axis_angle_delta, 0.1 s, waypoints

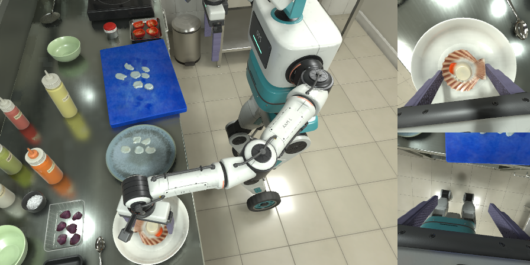R 301 -46 240, 0 0 -100, 0 -100 0, 128. L 580 489 28, 0 0 -100, 94 -34 0, 105. Camera 486 762 885, -10 -56 -82, -99 17 0

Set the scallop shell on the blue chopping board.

right position: 0.0 0.0 0.0
left position: 0.0 -0.1 2.5; rotation: 0.69 -0.65 0.31 0.5; gripper: 9.9
